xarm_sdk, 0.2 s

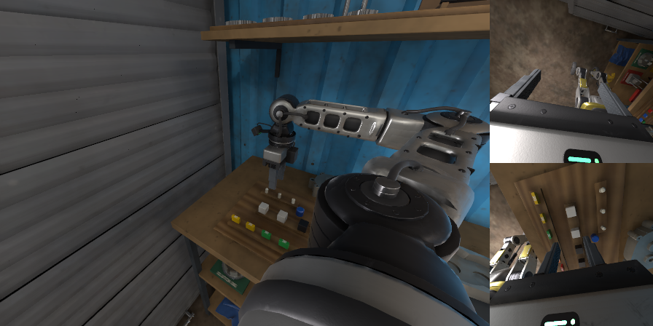R 234 -489 179, 0 1 -100, 0 -100 -1, 45. L 340 301 354, 0 0 -100, 0 -100 0, 110. Base. Head -58 32. Camera 87 -76 507, 45 -72 -53, -85 -53 0
right.set_servo_cartesian([234.4, -488.9, 179.4, -179.5, 0.2, 0.0])
right.set_gripper_position(345)
left.set_servo_cartesian([339.5, 300.6, 354.3, 179.9, 0.0, 0.0])
left.set_gripper_position(850)
base.move(0.0, 0.0, 0.0)
head.move(-58.0, 32.0)

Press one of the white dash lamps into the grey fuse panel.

right.set_servo_cartesian([215.9, -533.2, 161.2, -179.8, 0.1, -0.2])
right.set_gripper_position(279)
left.set_servo_cartesian([339.6, 300.5, 354.2, 180.0, 0.0, 0.0])
head.move(-57.9, 32.0)
